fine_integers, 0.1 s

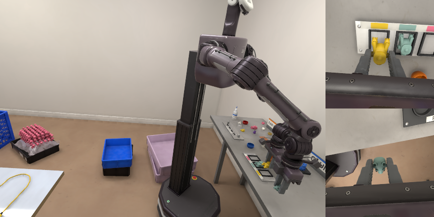R 530 -261 141, 0 0 -100, 61 -79 0, 26. L 449 -13 75, 0 0 -100, -67 75 0, 32. Base. Camera 526 -1031 690, -61 69 -38, 72 68 8
52999,-26121,14117,-29701,-10151,-64,2629,44897,-1304,7491,-11194,29344,69,3244,0,0,0

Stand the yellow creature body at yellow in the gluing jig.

52983,-26092,14119,-29703,-10153,-63,1876,45087,-1622,5892,-11634,29124,94,2456,-2,-1,1
